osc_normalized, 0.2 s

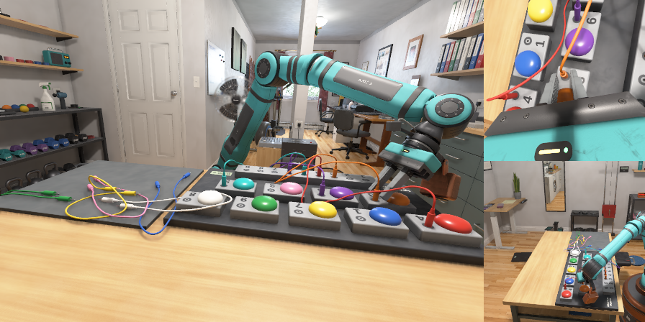R 511 630 68, 34 -49 -80, -82 -58 1, 24. Base. Camera 1115 511 289, -89 -35 -29, -38 92 3

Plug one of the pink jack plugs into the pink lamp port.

[-0.028, 0.042, 0.110, 0.000, 0.000, 0.000, 0.56, 0.000, 0.000, 0.000]
